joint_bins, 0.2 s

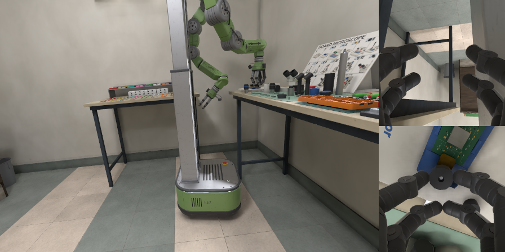R joints -46 15 15 65 142 116 150, 403 138 872, 0 0 -100, 79 61 0, 24, tips 18 -20 147, 18 20 146, -18 8 142, -18 -8 142. L joints -9 -44 24 73 144 115 -126, -11 204 733, -67 7 -74, -10 -99 0, 49, tips 18 33 147, 18 -33 146, -18 -33 146, -18 33 146. Torso joints 841. Base. Camera 42 -1208 943, -12 96 -26, 99 10 -8

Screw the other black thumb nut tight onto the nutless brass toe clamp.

127 132 131 117 130 124 43 56 128 126 127 128 130 127 128 130 128 128 126 128 128 128 128 128 128 128 128 101 128 128 128 128 128 128 128 128 128 128 128 128 128 128 128 128
